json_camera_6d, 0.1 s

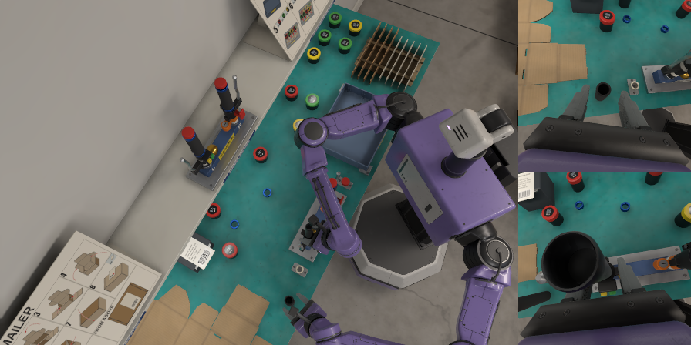R 165 207 1421, -43 2 90, 49 -83 25, 46. L 112 425 1356, -38 -15 91, 69 -70 17, 54. Base. Camera 1556, -10 -34 -94
{"right": {"position": [0.165, 0.207, 1.421], "rotation": [-0.760, -0.550, -0.346, 0.489, -0.835, 0.253], "gripper": 0.046}, "left": {"position": [0.112, 0.425, 1.356], "rotation": [-0.612, -0.699, -0.369, 0.694, -0.699, 0.173], "gripper": 0.054}, "base": [0.000, 0.000, 0.000]}

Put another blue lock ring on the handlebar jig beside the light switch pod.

{"right": {"position": [0.180, 0.209, 1.399], "rotation": [-0.760, -0.550, -0.346, 0.489, -0.835, 0.253], "gripper": 0.046}, "left": {"position": [0.113, 0.425, 1.356], "rotation": [-0.612, -0.699, -0.369, 0.694, -0.699, 0.173], "gripper": 0.054}, "base": [0.000, 0.000, 0.000]}
